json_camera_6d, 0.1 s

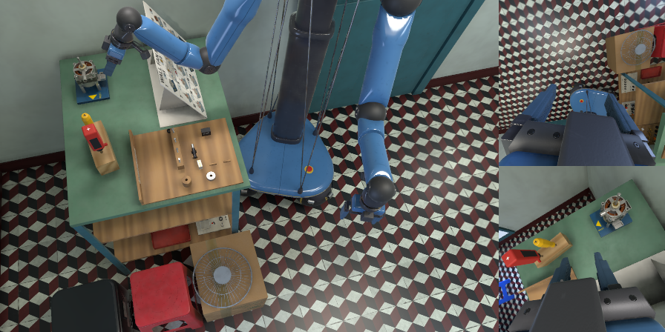R -481 -345 1366, -52 45 73, 2 -84 54, 47. L 361 168 1311, -4 46 89, -99 -15 3, 94. Base. Camera 1356, 4 -46 -89
{"right": {"position": [-0.481, -0.345, 1.366], "rotation": [-0.854, -0.299, -0.426, 0.025, -0.841, 0.540], "gripper": 0.047}, "left": {"position": [0.361, 0.168, 1.311], "rotation": [-0.148, 0.876, -0.459, -0.988, -0.150, 0.033], "gripper": 0.094}, "base": [0.000, 0.000, 0.000]}

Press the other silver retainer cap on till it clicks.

{"right": {"position": [-0.453, -0.298, 1.362], "rotation": [-0.870, -0.295, -0.396, 0.018, -0.820, 0.572], "gripper": 0.047}, "left": {"position": [0.361, 0.168, 1.311], "rotation": [-0.148, 0.876, -0.459, -0.988, -0.150, 0.032], "gripper": 0.094}, "base": [0.000, 0.000, 0.000]}
